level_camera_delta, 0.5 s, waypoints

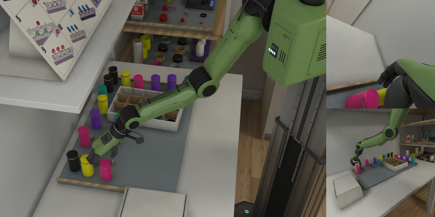R -219 1173 1046, -13 97 22, -85 0 -52, 58, tips 15 10 125, 23 83 126, 6 84 125, -10 40 66. Base. Camera 1293, 0 66 75, 100 0 0

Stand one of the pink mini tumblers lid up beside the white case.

R500517499500499500490t500506500i500495500m500495500r500500500 B500500500
